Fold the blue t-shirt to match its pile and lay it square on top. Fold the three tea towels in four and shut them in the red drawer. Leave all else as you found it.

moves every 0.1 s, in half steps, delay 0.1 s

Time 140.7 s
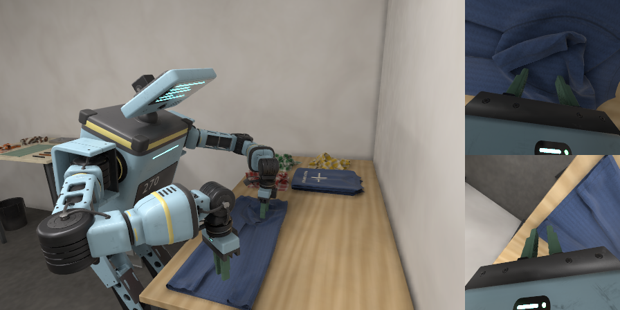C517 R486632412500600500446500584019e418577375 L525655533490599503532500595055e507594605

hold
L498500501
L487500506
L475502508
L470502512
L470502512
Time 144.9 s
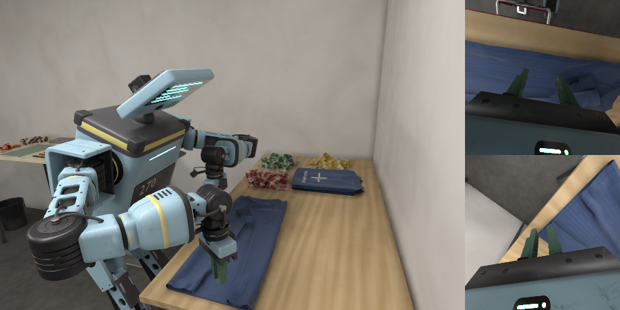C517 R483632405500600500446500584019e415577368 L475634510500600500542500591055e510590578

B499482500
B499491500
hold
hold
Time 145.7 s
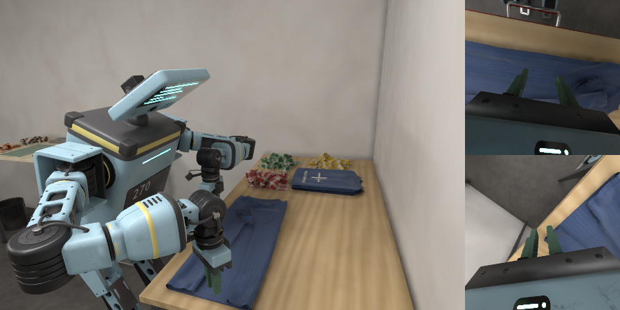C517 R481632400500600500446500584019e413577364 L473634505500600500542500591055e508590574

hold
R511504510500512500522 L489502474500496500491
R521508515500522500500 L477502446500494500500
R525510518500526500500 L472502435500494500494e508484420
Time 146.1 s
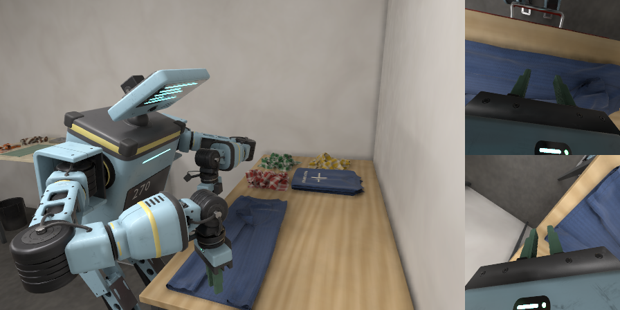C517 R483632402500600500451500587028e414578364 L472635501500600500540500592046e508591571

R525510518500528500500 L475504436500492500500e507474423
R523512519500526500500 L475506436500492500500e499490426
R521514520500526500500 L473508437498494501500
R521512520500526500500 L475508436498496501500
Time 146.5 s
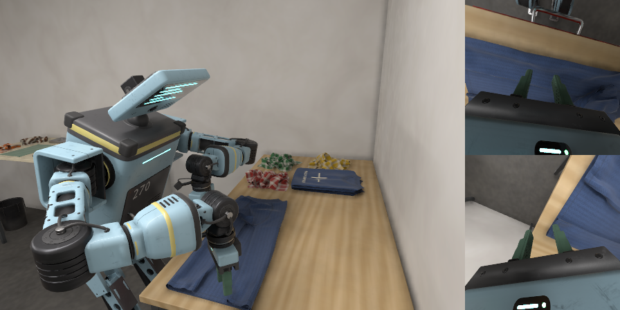C517 R489635406500600500473500596041e422579367 L465636485500600500535500594040e508589549

R519516519500526500500 L475512436500496500500
R517514520500526500500 L476510435
R517514520500526500500 L475510433
R515516521500526500500 L475512433
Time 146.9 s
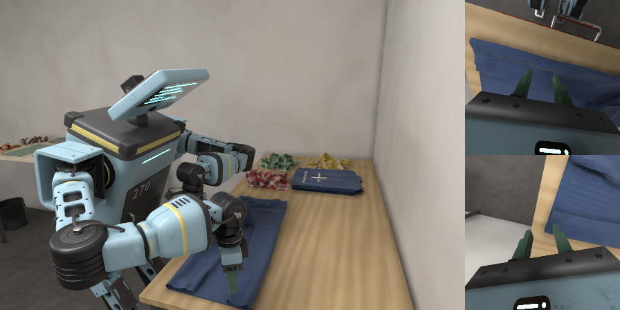C517 R493639411500600500493500600041e427582371 L459638471500600501533499594040e504591534

R514518519502524499500 L477514432
R513518520502524499500 L477518432
R513518520500526500500 L477520432e469502442
R513520520500526500500 L477522432e466502444
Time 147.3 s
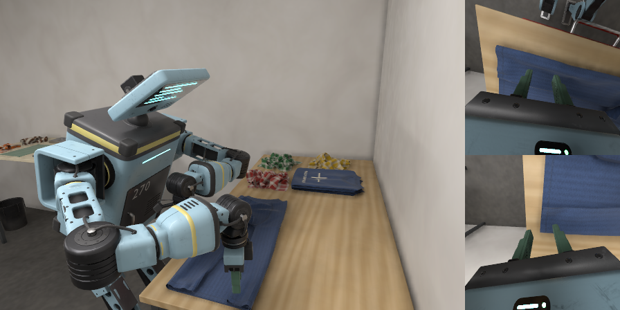C517 R495642415500600500510500600041e430584373 L454642457500600501533499594040e499592523

R510522520500524500500 L479524431e462506446
R510522520499524498500 L476526430e458508446
R509524518499524498500 L478524436e458506451
R505514511500514500500 L488514461
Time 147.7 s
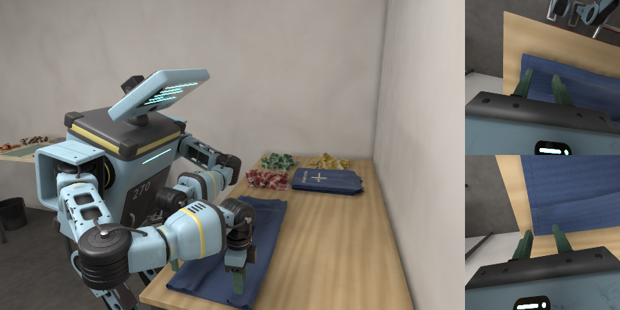C517 R498648420500600500531500595041e435588376 L449647440500600501533499594040e487593507

L497506488
hold
R500500500500500500500
hold
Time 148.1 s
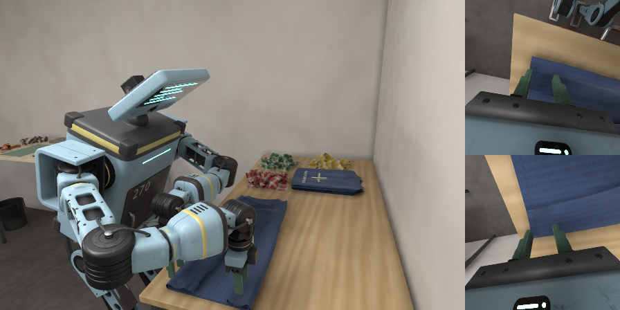C517 R498648420500600500532500595041e435588377 L448648439500600500533500594040e486593506

R502510499 L499510498
R501518497 L499518498
R499522498e497504499 L499522498
R499522498e500502500 L499522498
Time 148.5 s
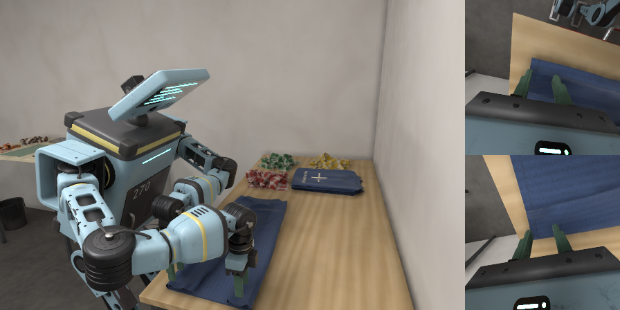C517 R498652420500600500533500595041e435589377 L448651439500600500533500594040e486595506

R500522500 L500522500
R500522500 L502522499
R502520499 L501522497498498501500
R501520497 L499520498
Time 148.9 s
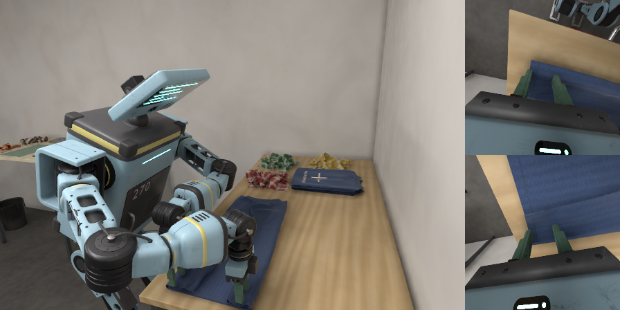C517 R498656420500600500533500595041e435591377 L448656438500600500533500595040e485598507

R499514498 L500512500
L500504500
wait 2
L500502500
R500504500 L500504500
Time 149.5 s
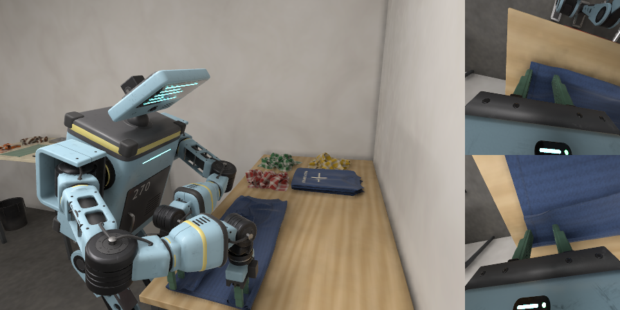C517 R498658420500600500533500595041e435592377 L448658438500600500532501595040e485599507

R500506500
R500508500 L500504500
R500508500
L500504500
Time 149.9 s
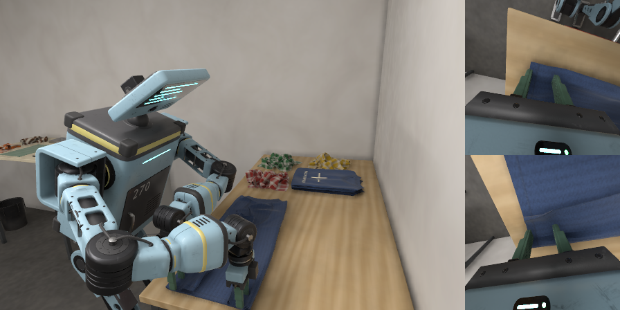C517 R498659420500600500533500595041e435592377 L448658438500600499532501595040e485599507

L500506500
hold
R500506500
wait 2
R501506502502500499491 L501504502500500500491
R501506506 L501504506
R502506508500500500491 L504506510
R504506510500500500491 L505506511502500499491
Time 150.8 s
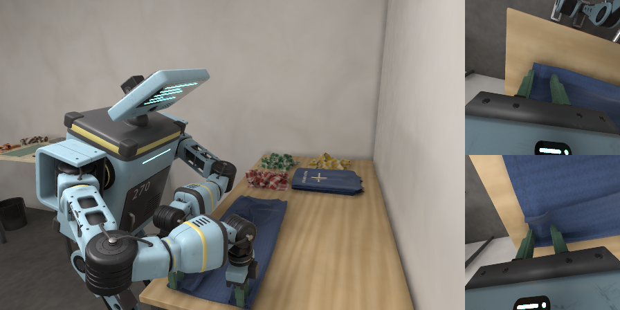C517 R498659420501600500533500595032e435592378 L448658439500600499532501595032e485599507

R504506510500500500491 L505504511
R502506511500500500491 L505506509500500500491
R502506511501500502492 L506506510
R505506511501500502493 L505504511500500500493
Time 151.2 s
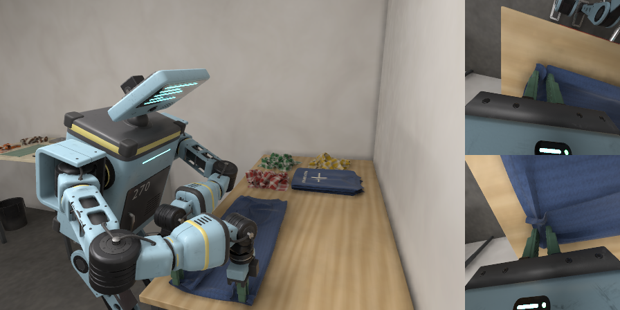C517 R499659422500600500533500595012e436593379 L449658441500600499532501595015e487599509

L504506510502500499500
R500506504500500500496 L503506505502500499497
hold
L501506502502500499497
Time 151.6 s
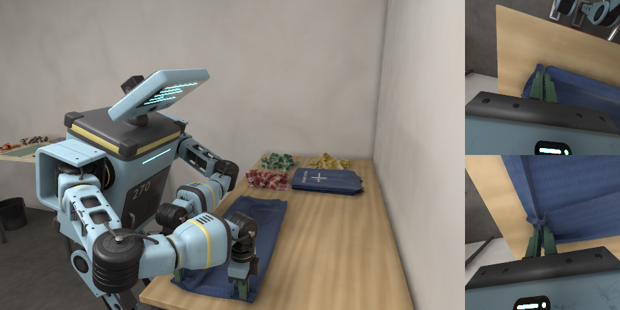C517 R499659423500600500533500595008e437593379 L449658442500600499532501595003e487599510

hold
R501506502500500500497
R501506502500500500497
R500506500500500500497
R500506500502500499497
